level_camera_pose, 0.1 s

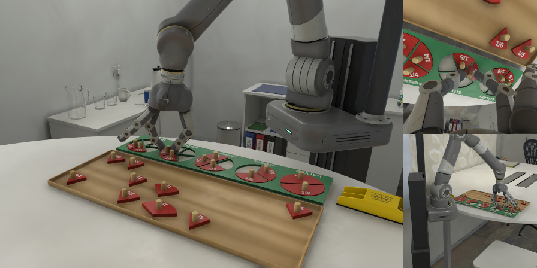R -86 350 855, -8 100 2, -98 -9 20, 18, tips 0 -22 176, 30 121 161, 0 19 178, -30 119 162. Base. Camera 393, 0 35 94, 100 -1 0
R478587464492600502402491520018t500500500i500500500m500500500r500500500 B500500500

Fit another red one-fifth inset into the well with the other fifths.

R478587464492600502402491520020i500503497m500501500r500505495
